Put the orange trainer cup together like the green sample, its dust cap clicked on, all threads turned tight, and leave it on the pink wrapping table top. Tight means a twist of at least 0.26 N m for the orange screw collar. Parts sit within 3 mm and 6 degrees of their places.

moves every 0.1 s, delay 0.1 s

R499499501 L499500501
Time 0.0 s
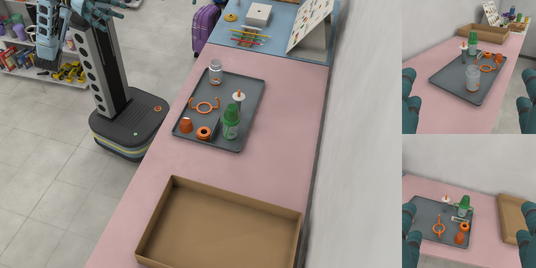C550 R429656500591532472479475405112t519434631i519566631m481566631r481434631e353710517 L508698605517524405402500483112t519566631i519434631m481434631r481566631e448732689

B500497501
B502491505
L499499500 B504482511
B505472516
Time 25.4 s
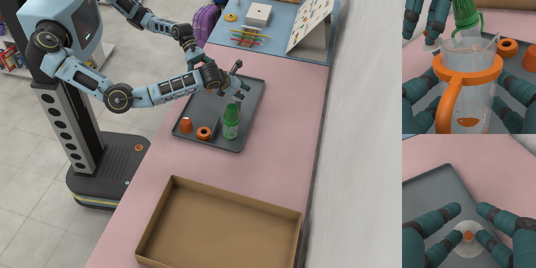C550 R537729493554570546565500424009t519488632i519513631m481513632r481487632e432702455 L504735515543545422410525465051t519532630i519465631m481466631r481532631e426726611

Rt500506500i500495500m500494500r500506500
Rt500506500i500495500m500499500r500501500
Rt500506500i500495500m500499499r500501499
Ri500495500
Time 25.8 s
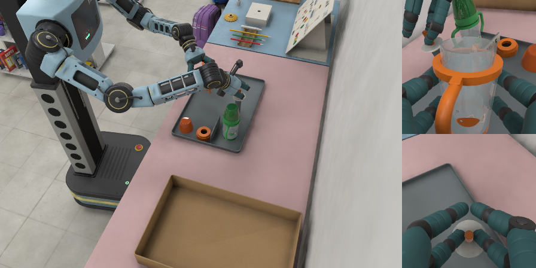C550 R537729493554570546565500424000t519494632i519508631m481512632r481488632e432701455 L504735515543545422410525465051t519532630i519465631m481466631r481532631e426726611

Rt500503498i500496498m500491497r500509497
Ri500496497
R498498500
R498494500
R498488500
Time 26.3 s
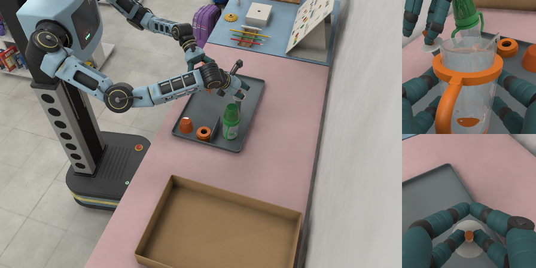C550 R537729493554570546565500424000t519495631i519507630m481511632r481489632e432701455 L504735515543545422410525465051t519532630i519465631m481466631r481532631e426726611

R498477500
R498466500
R499454500e509483501
R499446500e511479502
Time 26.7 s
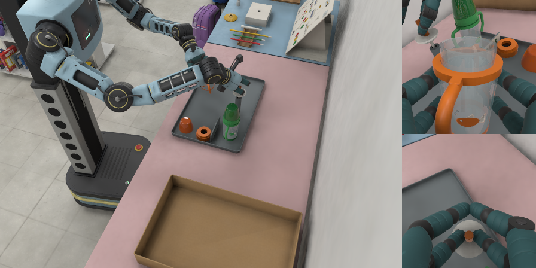C550 R537718493555570546564500424000t519495631i519508630m481511632r481489632e433698454 L504735515543545422410525465051t519532630i519465631m481466631r481532631e426726611

R498441501
R494441501501498500500
R486442501503494498500
R477446499506488496500
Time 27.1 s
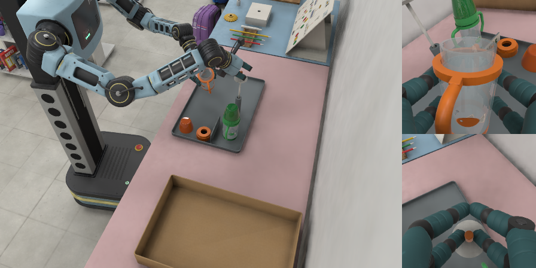C550 R535700494554569549567501426000t519495631i519508630m481511632r481489632e436692453 L504735515543545422410525465051t519532630i519465631m481466631r481532631e426725611

R465450499510481494500
R454455498513475492500e489510483
R445463498515471490500
R440471498516469489500
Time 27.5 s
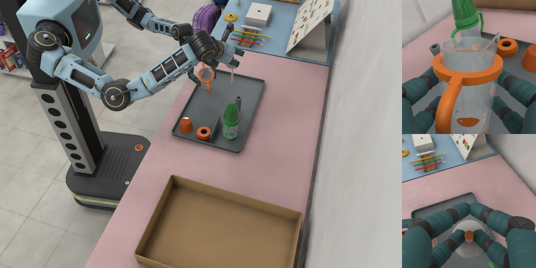C550 R521686494544556570584502445000t519495631i519508630m481511632r481489632e433694447 L504735515543545422410525465051t519532630i519465631m481466631r481532631e426726611

R440483500516469489500
R443495501515471490500
R453508504513476493500t500502499
R464519508510481495500
